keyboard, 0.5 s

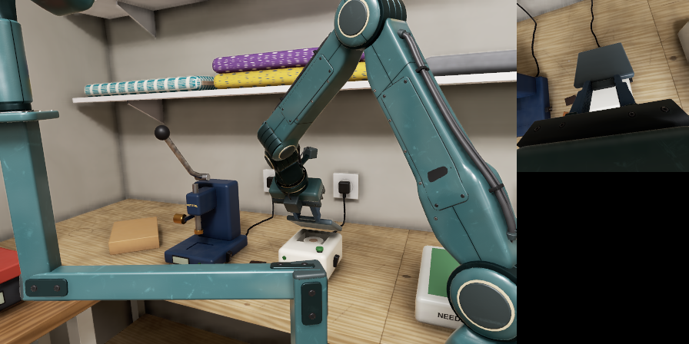R 104 277 841, 29 76 58, 89 0 -45, 40. Camera 1288, -1 20 98, 100 4 0

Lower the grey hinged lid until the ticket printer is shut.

> a6 f51 s11 x6
